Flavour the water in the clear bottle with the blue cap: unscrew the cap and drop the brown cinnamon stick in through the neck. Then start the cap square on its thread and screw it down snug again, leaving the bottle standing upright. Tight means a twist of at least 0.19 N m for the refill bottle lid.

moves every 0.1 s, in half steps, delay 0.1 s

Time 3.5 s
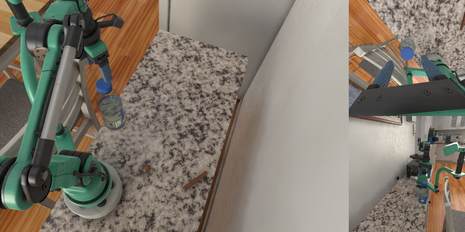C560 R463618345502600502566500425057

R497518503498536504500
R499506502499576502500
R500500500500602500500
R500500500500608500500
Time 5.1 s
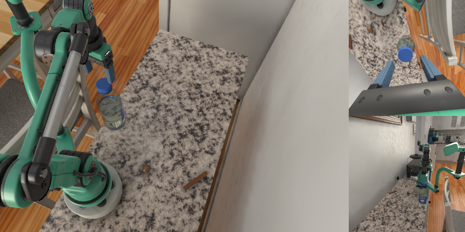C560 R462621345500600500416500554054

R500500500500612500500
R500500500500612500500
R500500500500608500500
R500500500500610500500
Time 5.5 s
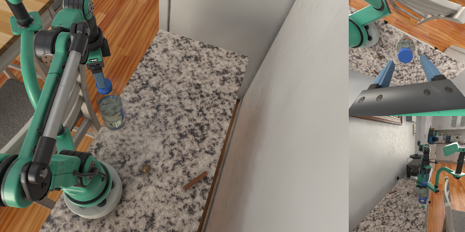C560 R462621345500600500483500599054

R500500500500610500500
R500500500500612500500
R500500500500610500500
R500500500500612500500
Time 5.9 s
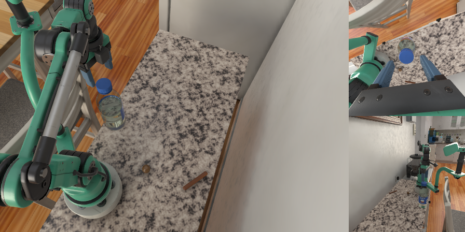C560 R462621345500600500552500586054

R500500500501600498500
R500500500501580498500
R500500500500552500500
R500500500500522500500
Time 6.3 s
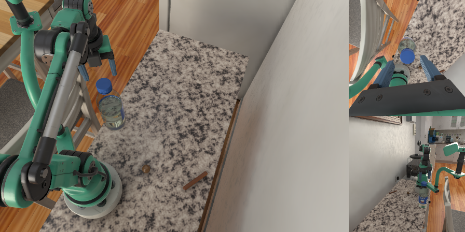C560 R462621345500600500597500525054

hold
hold
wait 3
R501512498
R502526496
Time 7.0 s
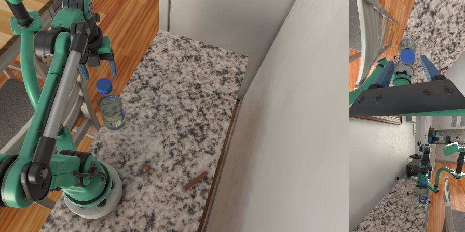C560 R462621345500600500598500520054

R502538496500502500500
R502542496
R501534498
R500520500
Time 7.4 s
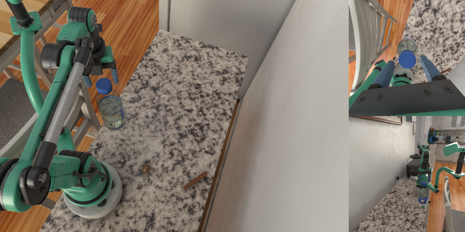C560 R463629344500600500598500519054

R500508500
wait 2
R500500500500500500460
R500500500500500500460
R500500500500500500460
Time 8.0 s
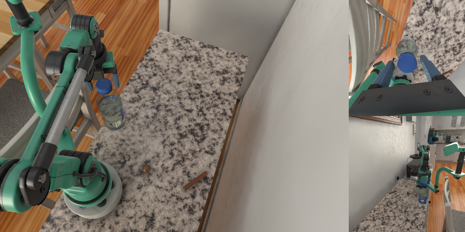C560 R463632344500600500598500519054

hold
R500500500500500500460
R500500500500500500490
R500500500500500500490
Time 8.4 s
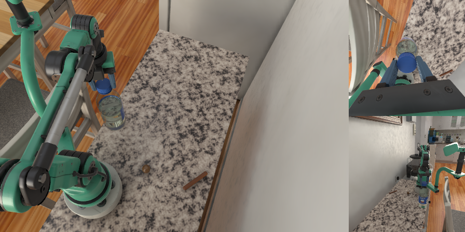C560 R463632344500600500598500519037

R500500500500500500490
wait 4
R500506500
R498510499
R498512499
R500514500
hold
